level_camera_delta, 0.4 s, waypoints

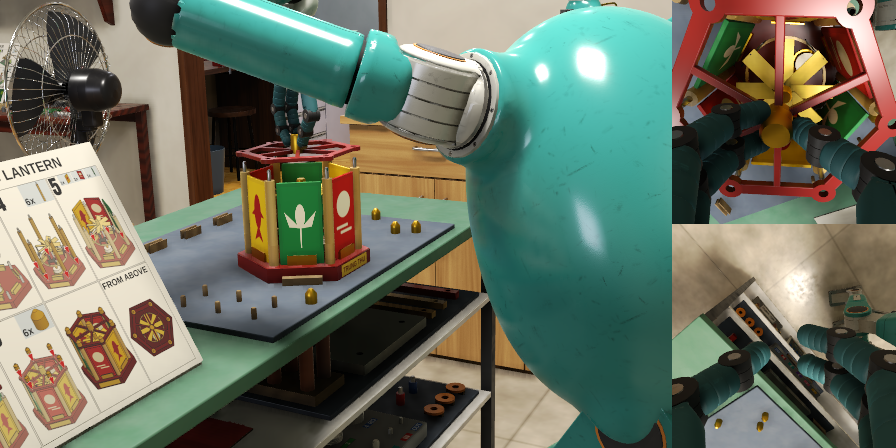R 429 196 1643, 0 100 0, 43 0 -90, 18, tips 0 -18 145, 12 17 146, -12 17 147. L -66 230 1397, -2 100 2, 50 2 -87, 12, tips 0 12 145, 12 -17 146, -12 -16 146. Base. Camera 445, -1 26 97, 100 4 0

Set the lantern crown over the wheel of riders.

R500500500500500500501t500500500i500500500m500499500 L501515497502502500488t500487494i500509496m500510496 B500500500
